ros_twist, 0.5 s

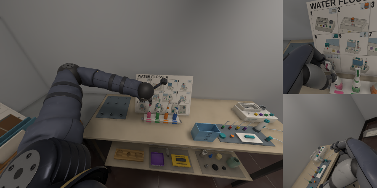R 338 -470 290, 71 67 -21, 69 -72 3, 96, tips 15 -12 123, 21 106 124, 4 106 125, -13 107 122, -28 104 102. L 525 274 172, 33 -18 -93, -51 -86 -1, 0, tips 15 -36 124, 16 -57 125, 7 -45 63, -10 -42 56, -22 -41 51. Base. Head 36 36. Camera 121 51 566, 66 47 -59, 58 -81 0

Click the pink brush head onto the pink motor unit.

right_twist: {linear: {x: 0.000, y: 0.000, z: 0.000}, angular: {x: 0.00, y: 0.00, z: 0.00}}
right_gripper: {position: 0.096}
right_thumb: {thumb_x: 0.000, thumb_y: 0.000, thumb_z: 0.000}
right_index: {index_x: 0.000, index_y: 0.000, index_z: 0.000}
right_middle: {middle_x: 0.000, middle_y: 0.000, middle_z: 0.000}
right_ring: {ring_x: 0.000, ring_y: 0.000, ring_z: 0.000}
right_little: {little_x: 0.000, little_y: 0.000, little_z: 0.000}
left_twist: {linear: {x: 0.000, y: 0.001, z: -0.013}, angular: {x: 0.00, y: 0.00, z: 0.00}}
left_gripper: {position: 0.000}
left_thumb: {thumb_x: 0.000, thumb_y: 0.000, thumb_z: 0.000}
left_index: {index_x: 0.000, index_y: 0.000, index_z: 0.000}
left_middle: {middle_x: 0.000, middle_y: 0.000, middle_z: 0.000}
left_ring: {ring_x: 0.000, ring_y: 0.000, ring_z: 0.000}
left_little: {little_x: 0.000, little_y: 0.000, little_z: 0.000}
cmd_vel: {linear: {x: 0.000, y: 0.000}, angular: {z: 0.000}}
head: {pan: 0.00, tilt: 0.00}
